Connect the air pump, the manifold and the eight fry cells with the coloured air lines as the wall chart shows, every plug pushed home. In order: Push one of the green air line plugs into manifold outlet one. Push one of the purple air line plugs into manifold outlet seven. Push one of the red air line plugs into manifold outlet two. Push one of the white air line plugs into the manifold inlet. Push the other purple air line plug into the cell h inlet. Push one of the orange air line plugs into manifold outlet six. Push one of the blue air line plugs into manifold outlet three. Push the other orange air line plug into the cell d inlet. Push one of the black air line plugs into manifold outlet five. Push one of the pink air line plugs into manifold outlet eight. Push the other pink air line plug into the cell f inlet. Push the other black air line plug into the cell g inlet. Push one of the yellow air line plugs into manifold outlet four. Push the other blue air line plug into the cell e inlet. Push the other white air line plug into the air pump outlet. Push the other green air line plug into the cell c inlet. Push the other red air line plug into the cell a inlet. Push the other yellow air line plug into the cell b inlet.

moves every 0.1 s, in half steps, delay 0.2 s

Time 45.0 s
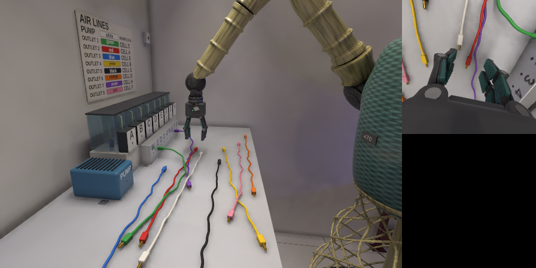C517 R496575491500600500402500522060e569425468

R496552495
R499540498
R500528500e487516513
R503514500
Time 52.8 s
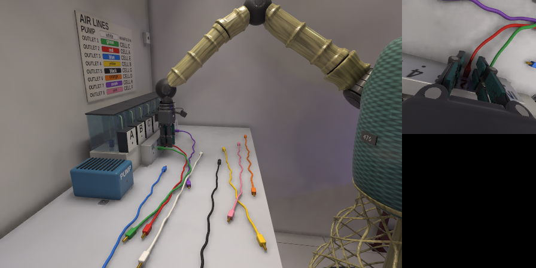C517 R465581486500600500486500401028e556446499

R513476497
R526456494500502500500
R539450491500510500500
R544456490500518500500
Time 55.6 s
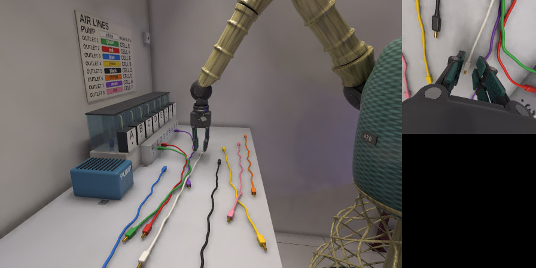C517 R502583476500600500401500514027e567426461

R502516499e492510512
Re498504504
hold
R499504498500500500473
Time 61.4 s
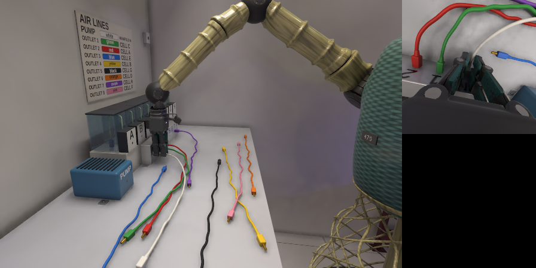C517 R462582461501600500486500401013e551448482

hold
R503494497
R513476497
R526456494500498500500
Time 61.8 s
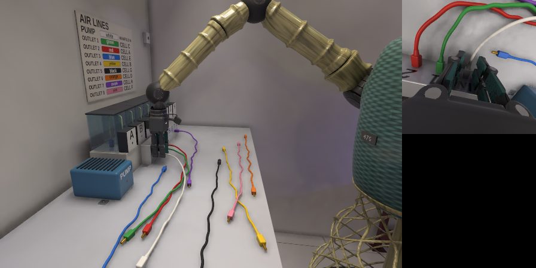C517 R462582461500600500486500401028e551447482

R537448485500492500500
R539454475500484500500
R536472468500472500500e525474508
R532488463502460499532e514488514
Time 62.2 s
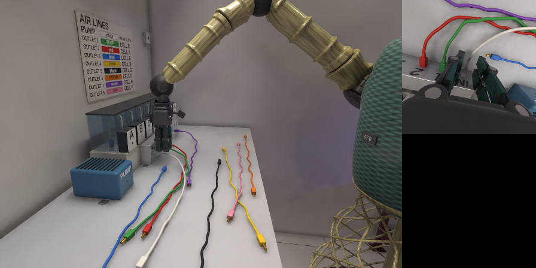C517 R467575459500600500488500401028e556440482

R529498460502452499500e506496513
R528504459499446498500
R527506457499442498500
R525506458500440500500
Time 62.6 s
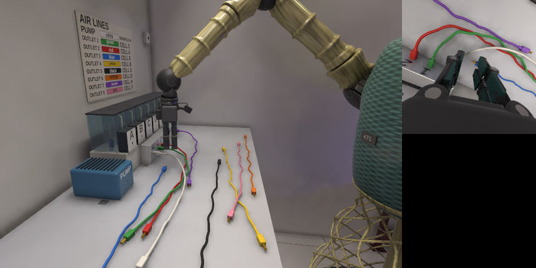C517 R474571451499600500517501401040e560436484

R528506459500438500500
R528504459500434500500
R528506459500434500500
R525506458500436500500e491516520
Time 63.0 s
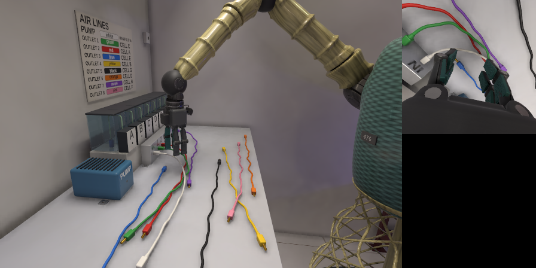C517 R479572443500600500554500416060e560437487

R525504458499440498500
R525504458499442498500
R527506457500446500500
R527506457500452500500
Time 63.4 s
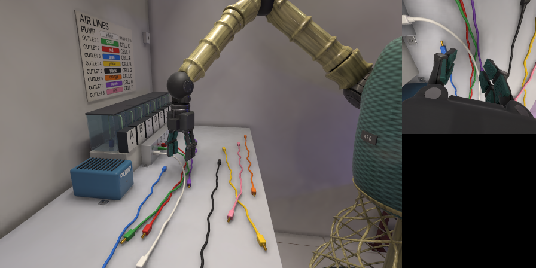C517 R486573433500600500590500457060e559440491

R526504460500458500500
R525504464500466500500
R516502476500480500500
R505500491
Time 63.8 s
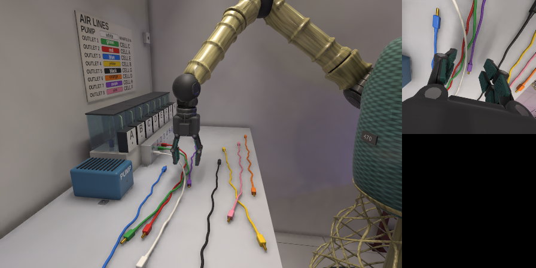C517 R491574425500600500600500490060e557441491

hold
hold
hold
R499520498499500498467e488518502
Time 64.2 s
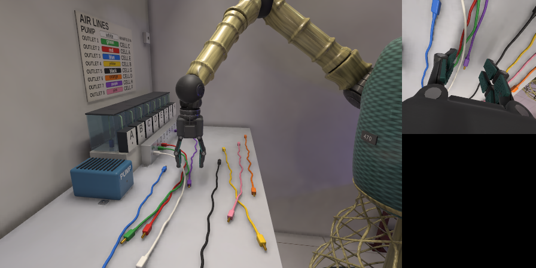C517 R494575421499600500600501503060e557442490

R496542498e479528497
R494554499500500500500e475528489
R497552497e477526485
R502542499
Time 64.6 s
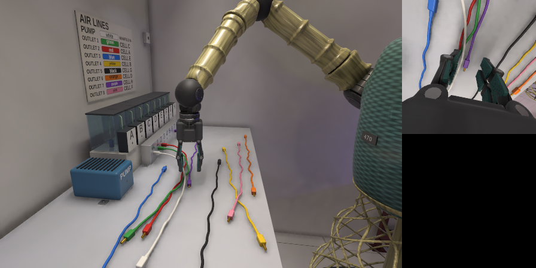C517 R493580421500600500600500503034e555445490

R500528500
R500514500
R503510500500498500473
hold
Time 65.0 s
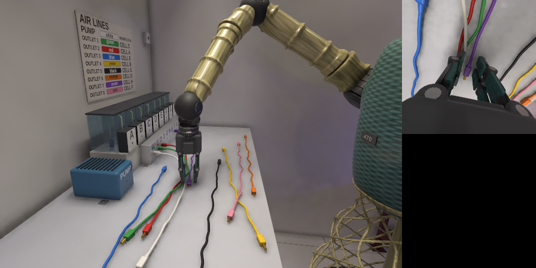C517 R493588420500600500600500503027e551449487

hold
hold
hold
hold
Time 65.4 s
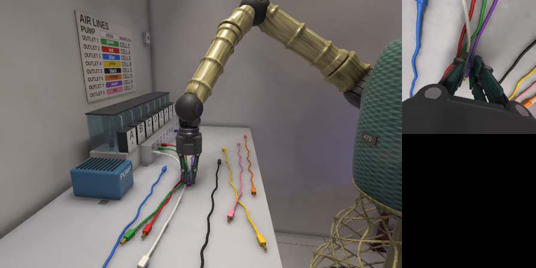C517 R493589420499600500600501504013e551449487

R500478500
R501452504500502500500
R500432528500508500500
R498428554500516500500
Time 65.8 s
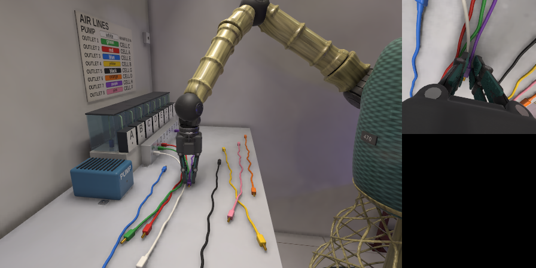C517 R493587421500600500600500504013e552448487

R497446578500520497500e540474563
R497468593500522497500e535486567
R495480600500526500500e537488563
R495484603500528500500e536488556
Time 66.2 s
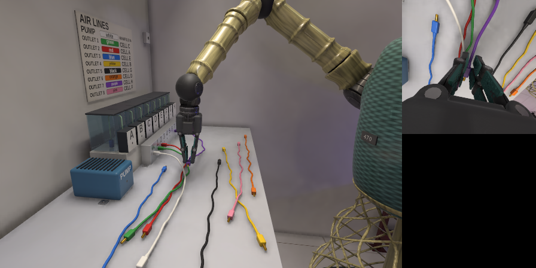C517 R492573431500600500600500494013e560441497

R496484602502530499500e535490551
R496484602503532500500e535490549
R495486603503534500500
R496486602502534499500
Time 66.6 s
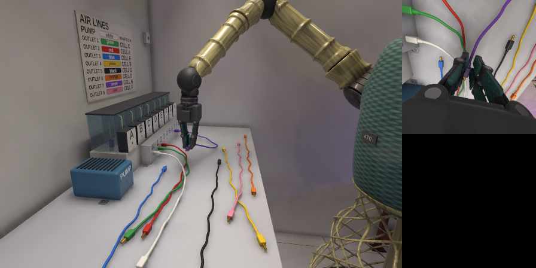C517 R491570454500600499596500473013e568439511

R496484602502536499500
R496484602500536500500
R496484602501536502500e534498537
R495484603503538500500e531500534
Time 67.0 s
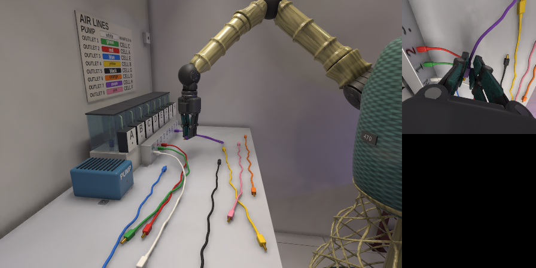C517 R490566477500600499585500448013e576437521

R496484602502538499500
R496486602502538499500
R496486602503538500500
R495486603503538500500e522502526
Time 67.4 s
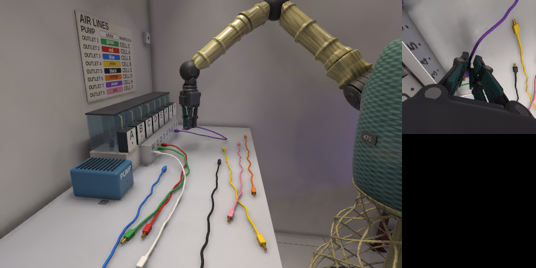C517 R489563500500600499567499426013e584437530

R496484602500538500500
R495484603500538500500
R495484600503536500500
R497484599503534500500e511510519
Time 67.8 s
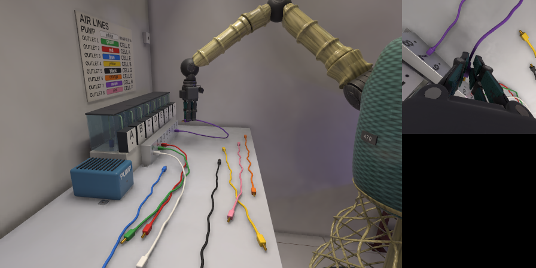C517 R488560523500600499542499409013e589438536

R498484601502532499500e510516525
R498486603500530500500
R495486603501528502500
R494486602503528500500
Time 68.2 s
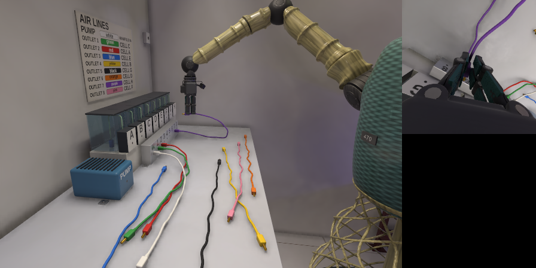C517 R487556546500600499517499401013e592440541

R494486599502526499500
R490494597502522499500e491534523
R474514579503516500500
R461534553503512500500
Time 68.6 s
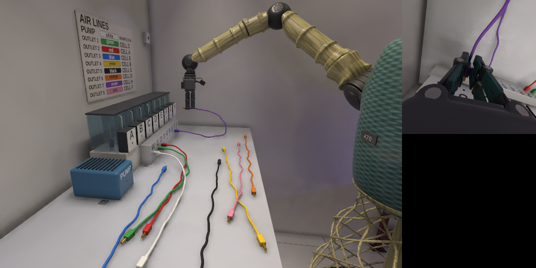C517 R486554568500600499496499400013e592445546

R458536527
R468530506501502502500
R485514497
hold
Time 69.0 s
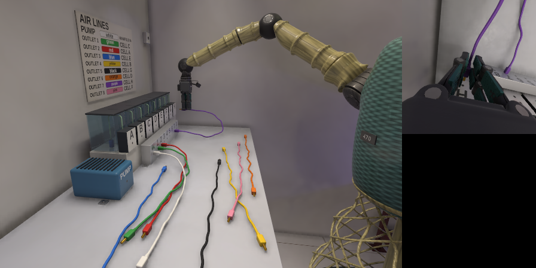C517 R479558582501600500486500401013e584455548

hold
hold
hold
hold
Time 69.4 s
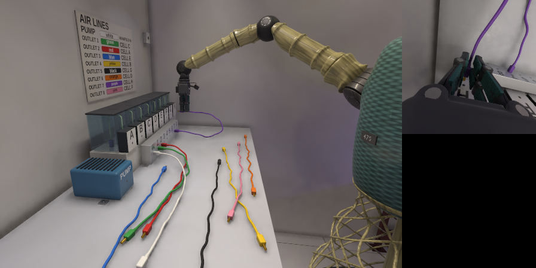C517 R476561582500600500486500401013e582457548

R500496497
R499496496
hold
hold
hold
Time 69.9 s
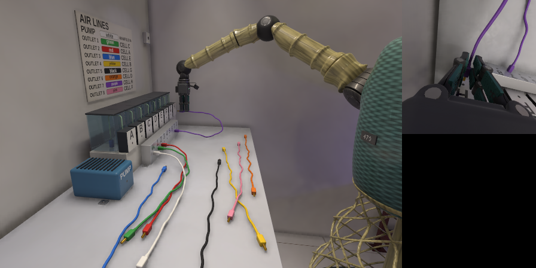C517 R476561582500600500486500401013e582457547

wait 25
R492498499
R482498500
R479502499
R483506498
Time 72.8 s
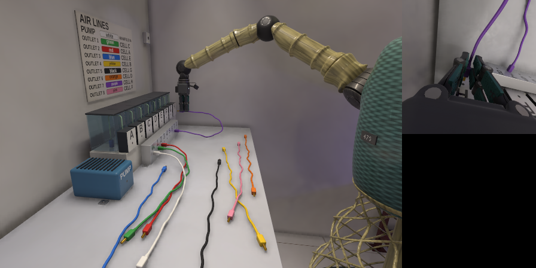C517 R475561582500600500486500401013e581457547

R489500499
R494498499
R497496500501500502500
R497496500
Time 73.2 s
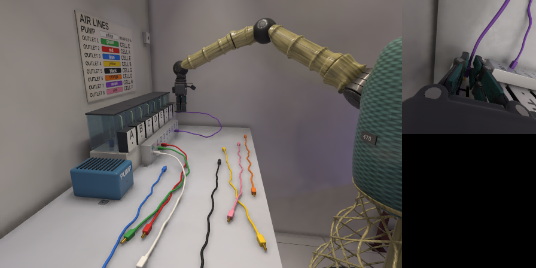C517 R472562582500600500486500401013e577460546

hold
hold
R496496501
R493496501
hold
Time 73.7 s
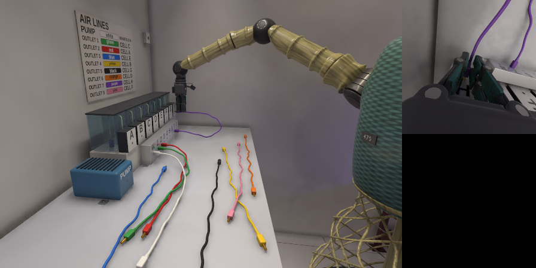C517 R471562582500600500486500401013e577460546

hold
hold
hold
R496496498
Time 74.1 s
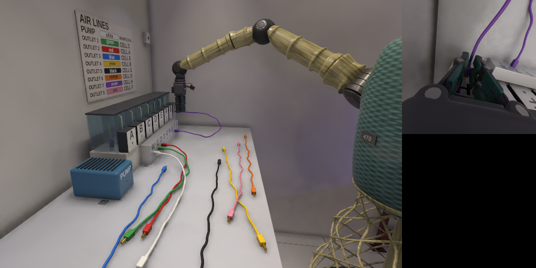C517 R470562582500600500486500401013e576461545

R492496499
R486496502
R480496501
R481498503
hold
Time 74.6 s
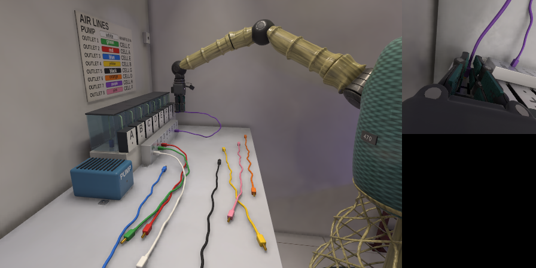C517 R470562582501600500486500401013e575462545

hold
hold
R494498499
R497498500501502504515
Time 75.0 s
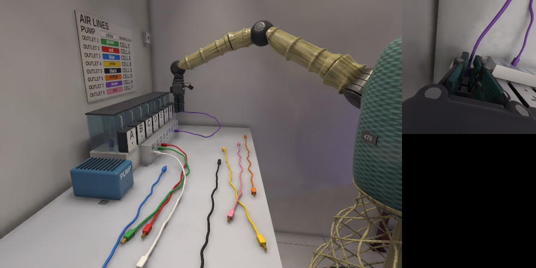C517 R469562582501600500486500401013e574463545

R499498498
R499496498501500502500
hold
R503494497
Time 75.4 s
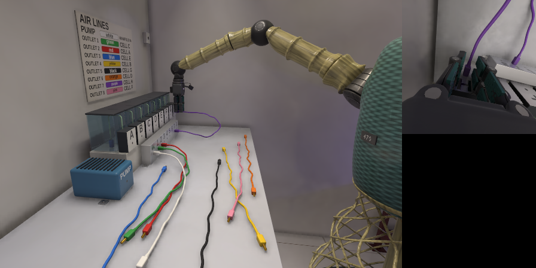C517 R468562582500600500486500401028e575462545

R516478497
R530460496
R555448491
R575450484500502500500e577440517
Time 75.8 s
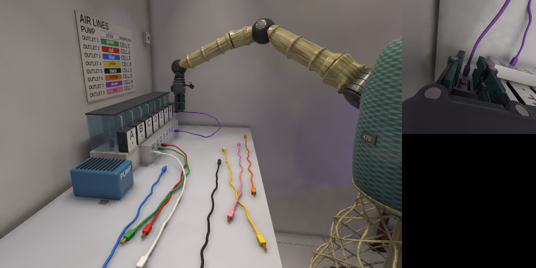C517 R470559582500600500486500401028e576460545

R587470477500510500500
R595492470499522498532
R594502463499532498500
R592502457499538498500
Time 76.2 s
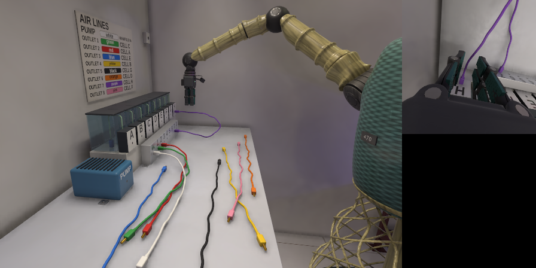C517 R485551579499600501483500402028e592447547

R594504453499544498500e555438472
R594504453499550498500e549438465
R592506454500552497500e541440455
R592508454500554497500e535442448
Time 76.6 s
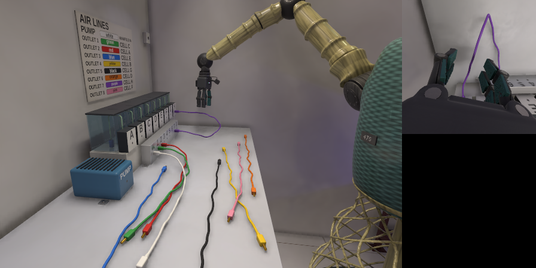C517 R508552569499600500452500412060e606433543

R589514454499556498500
R588522456499558498500
R586532457499558498500
R585540458499556498500
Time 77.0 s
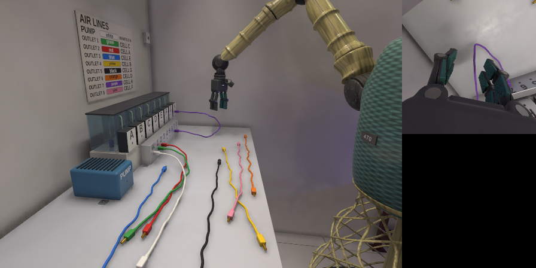C517 R526554561499600501424500436060e614420533

R583546459499552498500
R579546460499550498500e489484462
R577546462499546498500e487488466
R573544465500542500500e486492470
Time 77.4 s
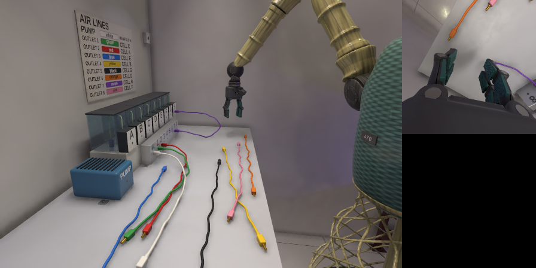C517 R547564551499600500402499478060e614412520

R561536470502536499500e484494477
R548526476500530497500e486496483
R525512487499516498500e492498491
R507504496500504500500e497500497
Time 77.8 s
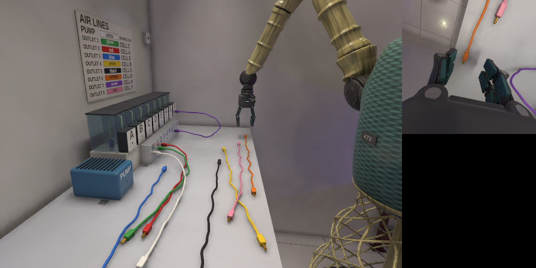C517 R562573544500600501400500509060e611410514

hold
hold
hold
hold
R500500500
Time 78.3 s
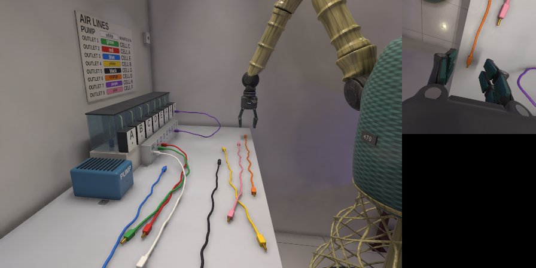C517 R564574543500600500401500514060e610410513

R500502500
hold
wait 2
R498522494500500500467
R494546492
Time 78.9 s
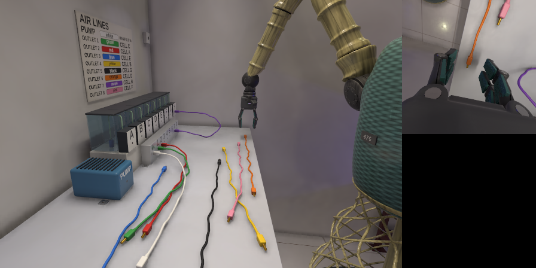C517 R564575543500600500401500514060e610410513

R492560494
R495560494
R499548496
R502532499
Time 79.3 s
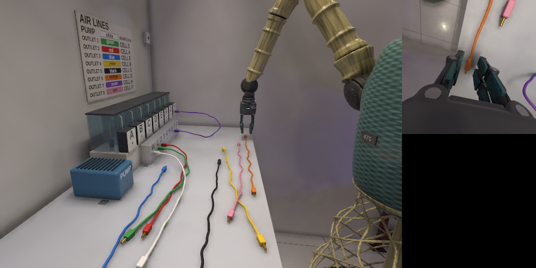C517 R562583542500600500401500514027e602415516

R500514500
hold
R500506500
R500506500500498500490
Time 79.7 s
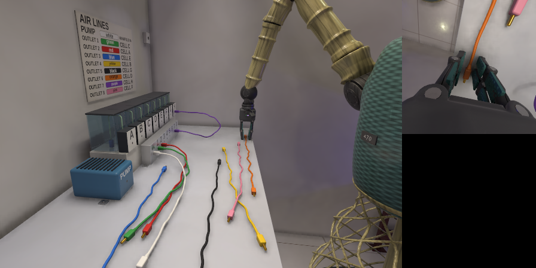C517 R562590541500600500401500514027e597420519

R500506500500498500490
R500506500500500500490
R499506498500500500491
R500506500500500500491
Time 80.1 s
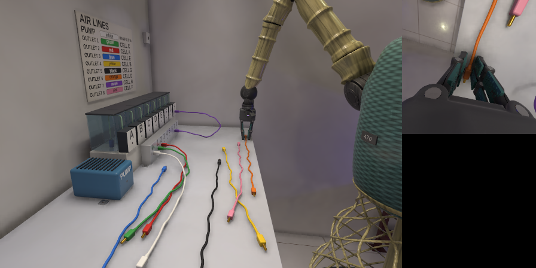C517 R562590541500600500401500513017e597420519

R500506500500500500493
R500506500500500500493
R500506500500500500493
hold
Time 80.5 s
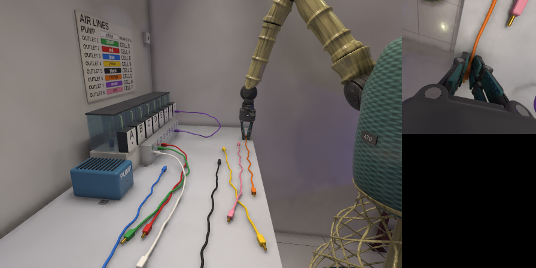C517 R562590541500600500401500513013e597420519

hold
R500480500
R499450498500498500500
R486422496500488500500
R468410493500478500500e557456468
R444418492502470499500e543468477
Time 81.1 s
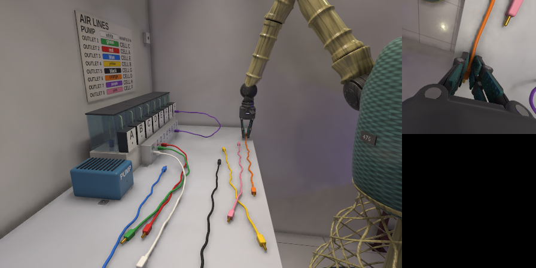C517 R562586541500600500401500512013e601417517

R425432492502466499500e525484490
R416442489500460500500e511496501
R410446486498456501500
R409450487498454501500
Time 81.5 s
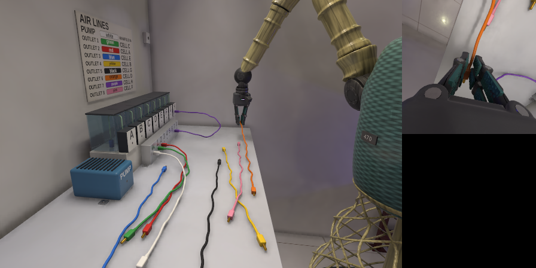C517 R551568540500600501400500491013e610410511

R406454487500452500500
R403466487500450500500
R399476485500448500500e471534540
R398488486498448501500e461542543
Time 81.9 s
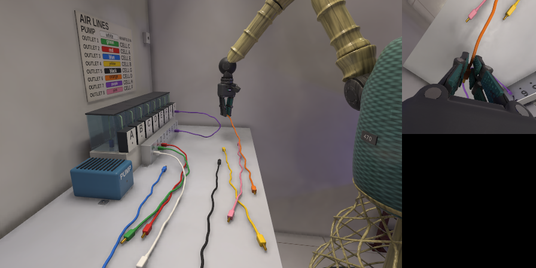C517 R531557537500600500410501457013e609411514

R396496488498448501500e451546535
R396500485500450503500e446548529
R396502485500452503500e442550525
R400512487500454503500e437556521
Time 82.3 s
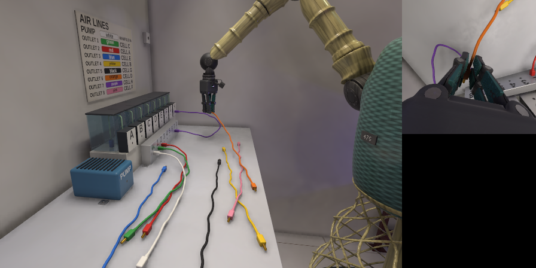C517 R508554534501600500434501425013e600420522

R409530487500458503500e434560518
R437560490501462502500e441560520
R466586494501466502500e450560521
R482596500500472503500
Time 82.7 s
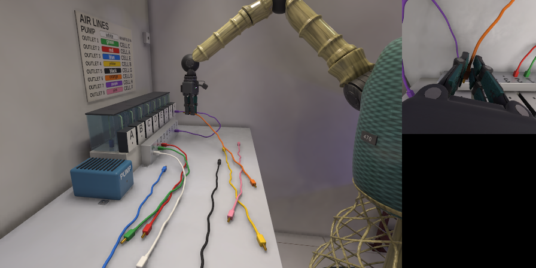C517 R486556531501600500464500407013e586432526

R486586502498480501500
R487568500
R489546499501498502500
R494522499
